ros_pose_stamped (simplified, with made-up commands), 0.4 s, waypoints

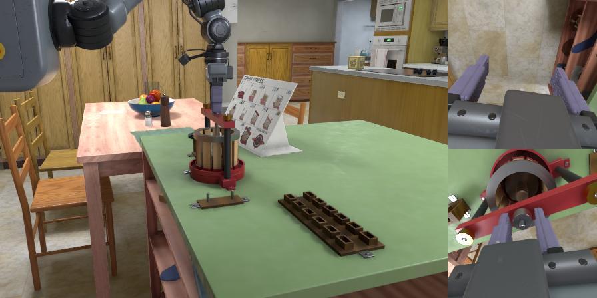R 35 -569 202, 0 0 -100, -100 4 0, 36. L 387 63 298, 0 0 -100, 0 -100 0, 94. Base. Camera -1043 -420 380, 95 -15 -27, -16 -99 0
right_pose: {position: {x: 0.0348, y: -0.5687, z: 0.2022}, orientation: {x: -0.692, y: 0.722, z: 0.002, w: 0.000}}
right_gripper: {position: 0.0360}
left_pose: {position: {x: 0.3868, y: 0.0627, z: 0.2977}, orientation: {x: -1.000, y: 0.000, z: 0.000, w: 0.000}}
left_gripper: {position: 0.0940}
base: {forward: 0.0000, left: 0.0000, turn_left: 0.000}

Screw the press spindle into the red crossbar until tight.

right_pose: {position: {x: 0.0348, y: -0.5688, z: 0.2032}, orientation: {x: -0.692, y: 0.722, z: 0.003, w: 0.001}}
right_gripper: {position: 0.0280}
left_pose: {position: {x: 0.3868, y: 0.0625, z: 0.2980}, orientation: {x: -1.000, y: 0.000, z: 0.000, w: 0.000}}
base: {forward: -0.0007, left: 0.0000, turn_left: 0.000}
